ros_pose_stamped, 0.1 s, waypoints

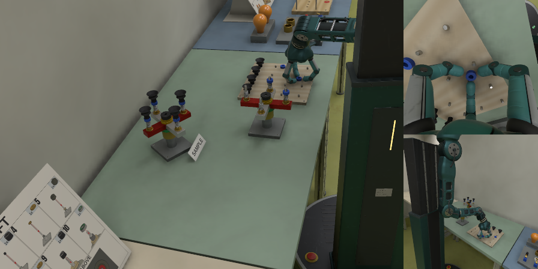R 265 221 10, 0 1 -100, -98 -21 0, 30, tips 0 -23 137, 20 11 136, -20 12 137. Base. Camera -1213 316 877, 79 15 -59, 10 -99 -12
pose: {position: {x: 0.2652, y: 0.2208, z: 0.0100}, orientation: {x: -0.778, y: 0.628, z: 0.002, w: 0.002}}
gripper: {position: 0.0296}
thumb: {thumb_x: 0.0000, thumb_y: -0.0234, thumb_z: 0.1365}
index: {index_x: 0.0199, index_y: 0.0115, index_z: 0.1364}
middle: {middle_x: -0.0199, middle_y: 0.0115, middle_z: 0.1367}
base: {forward: 0.0000, left: 0.0000, turn_left: 0.000}

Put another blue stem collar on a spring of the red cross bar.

pose: {position: {x: 0.2648, y: 0.2201, z: 0.0085}, orientation: {x: -0.778, y: 0.628, z: 0.002, w: 0.001}}
gripper: {position: 0.0228}
thumb: {thumb_x: 0.0000, thumb_y: -0.0184, thumb_z: 0.1365}
index: {index_x: 0.0159, index_y: 0.0095, index_z: 0.1364}
middle: {middle_x: -0.0149, middle_y: 0.0085, middle_z: 0.1367}
base: {forward: 0.0000, left: 0.0000, turn_left: -0.001}
